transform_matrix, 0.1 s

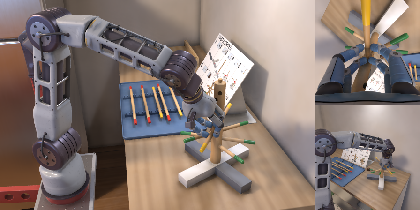R 819 -164 184, 43 19 -88, -80 54 -28, 13, tips 18 -15 146, 18 14 146, -18 9 144, -18 -8 144. Camera 568 -958 722, 10 87 -48, 99 -13 -4
matrix: -0.420 -0.797 0.433 0.819 -0.824 0.536 0.187 -0.164 -0.381 -0.278 -0.882 0.184; gripper: 0.013; thumb: 0.018 -0.015 0.146; index: 0.018 0.014 0.146; middle: -0.018 0.009 0.144; ring: -0.018 -0.008 0.144

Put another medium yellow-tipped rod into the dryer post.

matrix: -0.420 -0.797 0.433 0.818 -0.824 0.536 0.187 -0.164 -0.381 -0.278 -0.882 0.186; gripper: 0.018; thumb: 0.018 -0.017 0.146; index: 0.018 0.017 0.146; middle: -0.018 0.014 0.145; ring: -0.018 -0.014 0.145
